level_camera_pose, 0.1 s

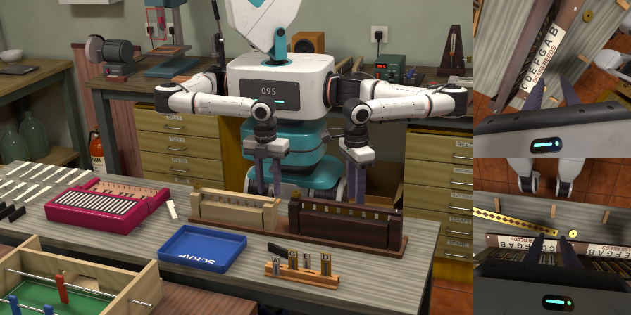R 36 823 1571, 1 100 -1, 89 -1 -45, 41. L 275 809 1461, 0 100 0, -26 0 97, 41. Base. Camera 906, -3 41 91, 100 8 0
R509706643501600499589499455041 L569702615500600500474500597041 B500500500

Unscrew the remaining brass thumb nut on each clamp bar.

R499699647500600500576500435041 L559695620500600500508500600041
